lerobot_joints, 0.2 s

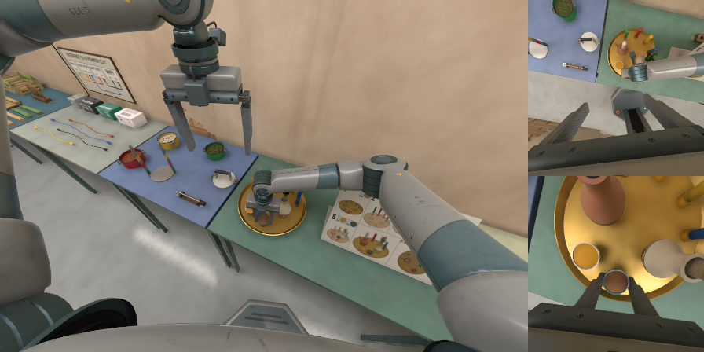R joints 71 9 -104 95 69 -75 96, 502 48 29, 0 0 -100, -8 -100 0, 54. L joints 117 38 -89 121 -63 94 -95, 454 149 471, 0 0 -100, 0 -100 0, 128. Torso joints 817. Base. Camera 134 9 740, 66 7 -75, 10 -99 0
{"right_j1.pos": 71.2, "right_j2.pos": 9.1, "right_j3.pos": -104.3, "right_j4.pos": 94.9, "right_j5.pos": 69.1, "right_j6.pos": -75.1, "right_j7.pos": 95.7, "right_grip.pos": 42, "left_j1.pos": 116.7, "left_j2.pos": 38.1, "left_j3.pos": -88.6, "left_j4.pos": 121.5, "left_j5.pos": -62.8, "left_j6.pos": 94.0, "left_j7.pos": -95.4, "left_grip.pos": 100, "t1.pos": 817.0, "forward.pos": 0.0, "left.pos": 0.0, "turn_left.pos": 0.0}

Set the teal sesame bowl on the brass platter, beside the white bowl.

{"right_j1.pos": 71.1, "right_j2.pos": 9.1, "right_j3.pos": -104.4, "right_j4.pos": 94.7, "right_j5.pos": 69.1, "right_j6.pos": -75.0, "right_j7.pos": 95.6, "right_grip.pos": 54, "left_j1.pos": 116.6, "left_j2.pos": 38.1, "left_j3.pos": -88.6, "left_j4.pos": 121.4, "left_j5.pos": -62.8, "left_j6.pos": 94.1, "left_j7.pos": -95.4, "left_grip.pos": 100, "t1.pos": 816.7, "forward.pos": -0.2, "left.pos": 0.0, "turn_left.pos": 0.0}
